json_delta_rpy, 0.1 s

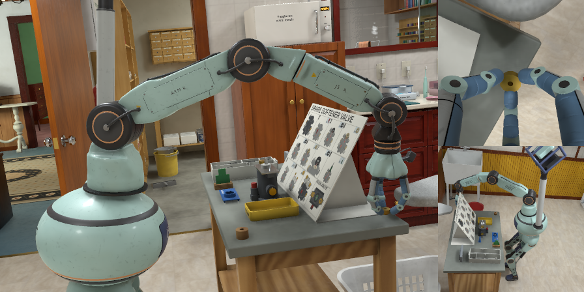R 622 -152 42, 0 8 -100, -12 -99 -8, 21, tips 0 -19 147, 16 9 147, -15 9 146. Base. Camera 100 -1171 449, 11 97 -19, 99 -13 -9

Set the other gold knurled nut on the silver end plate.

{"arm": {"position": {"x": -19.0, "y": -10.6, "z": 9.1}, "rotation": {"roll": -0.2, "pitch": -0.8, "yaw": 7.2}, "grip": 0.04}}
